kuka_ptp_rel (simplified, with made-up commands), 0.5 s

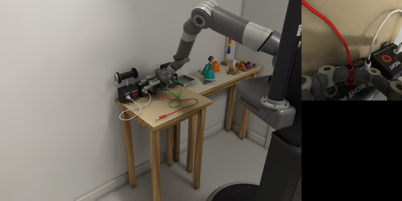R joints -42 63 -30 90 -64 -54 42, 678 377 44, 24 59 -77, -24 81 54, 5, tips 0 -18 160, 30 95 176, 0 11 161, -30 94 176. Torso joints 790. Camera -629 768 703, 85 -24 -47, -29 -96 -4

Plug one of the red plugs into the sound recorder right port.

PTP_REL {A1 -1.27, A2 -0.47, A3 -0.61, A4 2.59, A5 4.23, A6 0.45, A7 -3.55}
GRIP(14.8)
SET_thumb({thumb_x 0.0, thumb_y -30.1, thumb_z 17.1})
SET_index({index_x 0.0, index_y 26.8, index_z -16.3})
SET_middle({middle_x 0.0, middle_y 44.9, middle_z 27.8})
SET_ring({ring_x 0.0, ring_y 26.9, ring_z -16.1})
